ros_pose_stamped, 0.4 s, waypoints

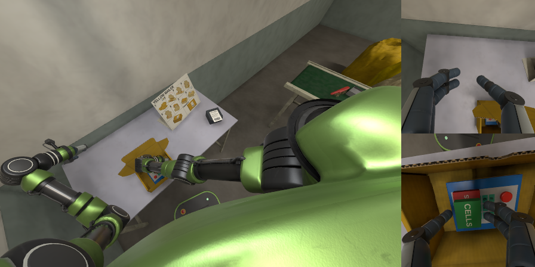R 452 111 52, 0 0 -100, -30 95 0, 57, tips 0 -38 145, 12 36 146, -12 36 146. L 579 429 370, 50 10 -86, 28 -96 5, 30, tips 0 24 146, 12 -23 146, -12 -23 146. Base. Camera 95 -25 1006, 45 -21 -87, -42 -91 0
right_pose: {position: {x: 0.4521, y: 0.1107, z: 0.0516}, orientation: {x: -0.153, y: 0.988, z: 0.000, w: 0.002}}
right_gripper: {position: 0.0566}
right_thumb: {thumb_x: 0.0000, thumb_y: -0.0377, thumb_z: 0.1452}
right_index: {index_x: 0.0115, index_y: 0.0360, index_z: 0.1463}
right_middle: {middle_x: -0.0115, middle_y: 0.0360, middle_z: 0.1462}
left_pose: {position: {x: 0.5785, y: 0.4290, z: 0.3702}, orientation: {x: -0.953, y: -0.142, z: -0.266, w: 0.015}}
left_gripper: {position: 0.0299}
left_thumb: {thumb_x: 0.0000, thumb_y: 0.0244, thumb_z: 0.1456}
left_index: {index_x: 0.0115, index_y: -0.0225, index_z: 0.1464}
left_middle: {middle_x: -0.0115, middle_y: -0.0228, middle_z: 0.1464}
base: {forward: 0.0000, left: 0.0000, turn_left: 0.000}

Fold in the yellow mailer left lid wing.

right_pose: {position: {x: 0.4513, y: 0.1108, z: 0.0643}, orientation: {x: -0.153, y: 0.988, z: 0.000, w: 0.002}}
right_gripper: {position: 0.0601}
right_thumb: {thumb_x: 0.0000, thumb_y: -0.0389, thumb_z: 0.1451}
right_index: {index_x: 0.0115, index_y: 0.0375, index_z: 0.1462}
right_middle: {middle_x: -0.0115, middle_y: 0.0383, middle_z: 0.1462}
left_pose: {position: {x: 0.5786, y: 0.4290, z: 0.3701}, orientation: {x: -0.953, y: -0.142, z: -0.266, w: 0.015}}
left_gripper: {position: 0.0305}
left_thumb: {thumb_x: 0.0000, thumb_y: 0.0248, thumb_z: 0.1453}
left_index: {index_x: 0.0115, index_y: -0.0232, index_z: 0.1462}
left_middle: {middle_x: -0.0115, middle_y: -0.0232, middle_z: 0.1465}
base: {forward: 0.0001, left: -0.0001, turn_left: 0.000}
